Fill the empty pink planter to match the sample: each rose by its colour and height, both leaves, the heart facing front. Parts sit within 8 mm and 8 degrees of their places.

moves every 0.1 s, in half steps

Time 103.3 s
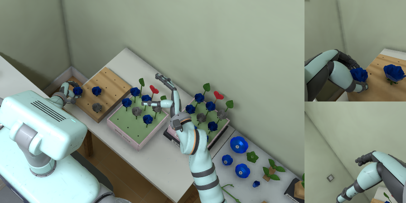C561 R526736388410511542541488590081t513490603i518589604m503590605e578777292 L455861456560573533535513407035t512489605i518440606m503442605e370815392

L498440499e485484510
L499426497t500497500e485484510
L507420492e491490511
L521420484e507502508
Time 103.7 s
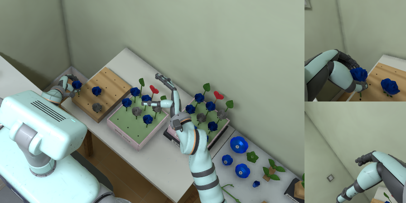C561 R526736388410511542541488591081t513490603i518589604m503590605e578777292 L455846455560573533535513407034t513488604i518440606m503443605e367812394

L542432471e531522502
L562446457e555538493
L574464448t500498500e573548487
L580480442e583548481
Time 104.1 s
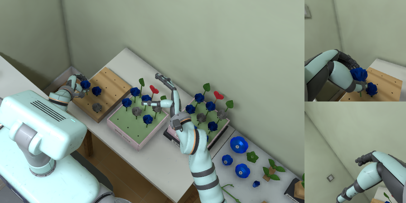C561 R526736388410511542541488590081t513490603i518589604m503590605e578777292 L468834447560573533535513407034t513488604i518440606m503443605e379819393

L583492442e586544476
L582498443499500497500e587536474
L580504442e582528474
L580508442500500500500e581522473
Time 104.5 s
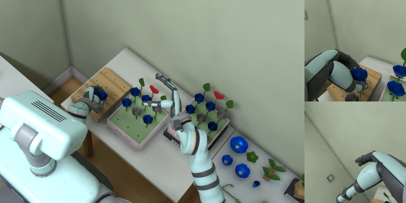C561 R526736388410510542541488590081t513490603i518589604m503590605e578777292 L486834434560573533535513407034t513488604i518440605m503443605e398828387

L580510442e581514473
L580512442e578510473
L580512442e576504472
L579510444e574500471
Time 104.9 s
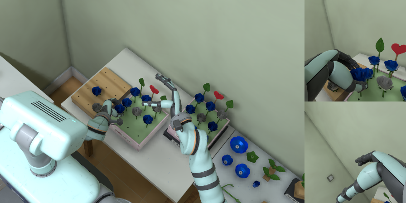C561 R526736388410510542541488590081t513490603i518589604m503590605e578777292 L505837422559573534536514408034t513488604i518440605m503443605e416830381

L578510446e574494471
L572512447e569490485
L561514455e559486506
L545516466e545486519
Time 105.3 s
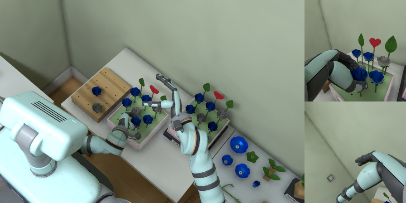C561 R526736388410510542541488590081t513490603i518589604m503590605e578777292 L521841410559573534536514408034t513488604i518441605m503443605e431828378

L522522483e524490526
L505526496e508494526
L497516501e500498516
L496502500498500499500e501498505
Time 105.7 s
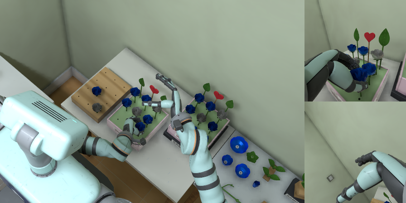C561 R526736388410510542541488590081t513490603i518589604m503590605e578777292 L525846408560573534536514408033t513488604i518441605m503443605e434826382

hold
hold
hold
hold
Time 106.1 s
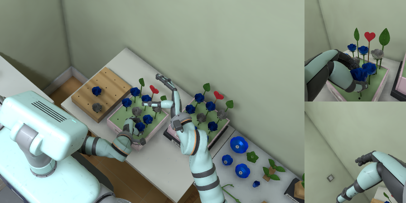C561 R526736388410510542541488590081t513490603i518589604m503590605e578777291 L525846408560573533536513407033t513488604i518441605m503443605e434826382

hold
L496498502
hold
L496496500
hold
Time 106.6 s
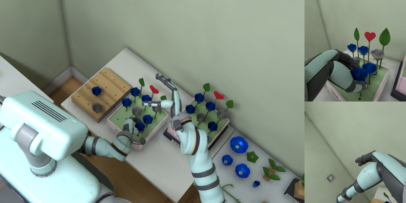C561 R526736388410510542541488590081t513490603i518589604m503590605e578777292 L524846409560573533536513407033t513488604i518441605m503443605e434826383

hold
L493500496
L491504492
L493504496
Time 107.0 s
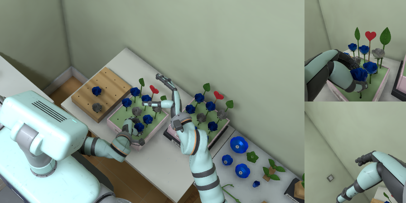C561 R526736388410510542541488590081t513490603i518589604m503590605e578777292 L524846408560573533536513407033t513488604i518441605m503443605e433827382

L495504501
L496504502
L498504503
L498504503
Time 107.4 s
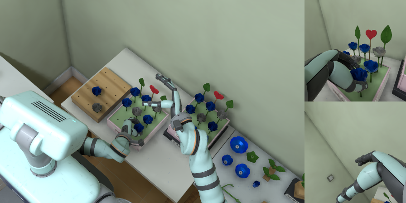C561 R526736388410510542541488590081t513490603i518589604m503590605e578777292 L523848408560573533536513407033t513488604i518441605m503443605e432827382

L497502501
L498500499
hold
hold
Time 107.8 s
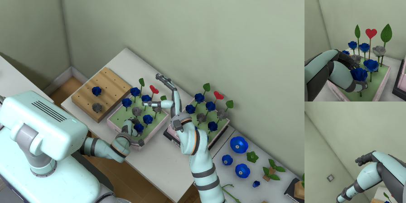C561 R526736388410510542541488590081t513490603i518589604m503590605e578777292 L523849408560573533536513407033t513488604i518441605m503443605e433827382

L498506499499500502500
L500518500500500504500
L502524501499500506500
L502526501499500506500
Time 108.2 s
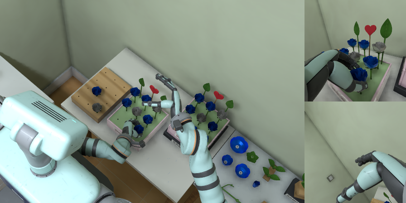C561 R526736388410510542541488590081t513490603i518589604m503590605e578777292 L524853408558575533535514407033t513488604i518441605m503443605e434826382

L500522500
L498516499
L497510498
L497506498i500501500
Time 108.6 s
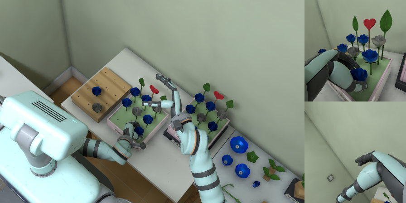C561 R526736388410510542541488590081t513490603i518589604m503590605e578777292 L524857408556576533535514407033t513488604i518441605m503443605e434826382

Lt500499500
Lt500501500i500499500m500499500
Lt500502500i500498500m500498500
Lt500503500i500497500m500497500
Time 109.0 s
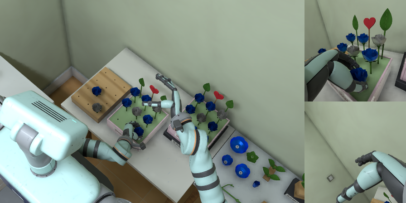C561 R526736388410510542541488590081t513490603i518589604m503590605e578777292 L524858408556576533535514407036t513489604i518439606m503442605e434826382

Lt500503500i500497500m500497500
Lt500506500i500492500m500490500
Li500491500m500489500
Lt500502500
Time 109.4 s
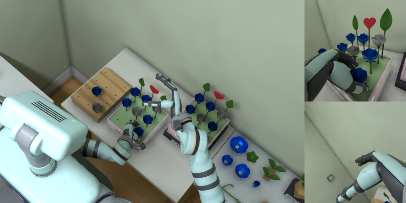C561 R526736388410510542541488590081t513490603i518589604m503590605e578777292 L524858408556576533535514407050t512494604i518431606m503432605e434826382

Lt500498500i500497500
hold
hold
L487484495t500501500i500498500m500498500e493502505
L477470489
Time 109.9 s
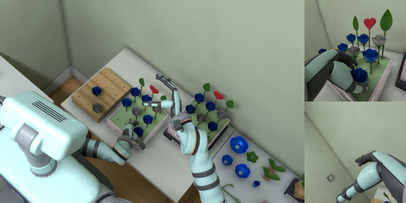C561 R526736388410510542541488590081t513490603i518589604m503590605e578777292 L523856408557576533535514407051t513492604i518429606m503429605e433826382

L464462491
L453460501
L438470527
L424486551501500498500e427504538
